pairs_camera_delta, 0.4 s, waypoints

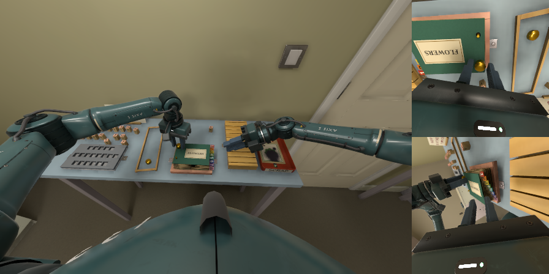R 88 37 542, -87 33 37, 49 63 60, 20. L -118 34 590, -1 70 71, -95 -24 22, 31. Base. Head 3 46. Camera 1371, 0 -70 -72

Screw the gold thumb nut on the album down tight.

R: rotation rx=-0.1 ry=-0.1 rz=+0.1 | L: position x=+0 y=+0 z=+0 rotation rx=+0.7 ry=-37.1 rz=-38.2 | head pan=-0.1 tilt=+0.0
